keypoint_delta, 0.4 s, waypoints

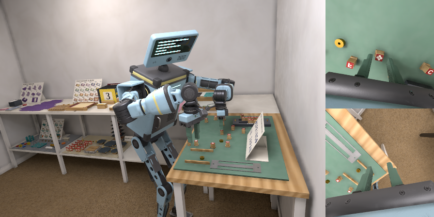R 87 419 900, 0 100 0, -74 1 -67, 36. L 315 571 1354, 0 100 0, 20 0 98, 36. Base. Camera 633, -3 29 96, 99 11 0

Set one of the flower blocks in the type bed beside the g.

R500499500 L499525500500500500500500500 B500500500
